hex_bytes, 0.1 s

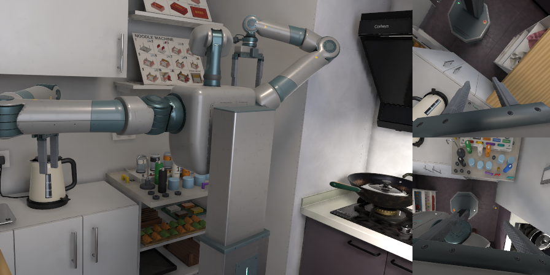R 182 83 1656, 0 100 0, 82 0 58, 128. L -532 397 1274, 1 100 0, -10 0 -100, 65. Base. Camera 651, 1 19 98, 100 -6 0

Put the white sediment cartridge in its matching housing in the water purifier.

8007F17FD8008008000007F68078068008008007EE8007E57DF
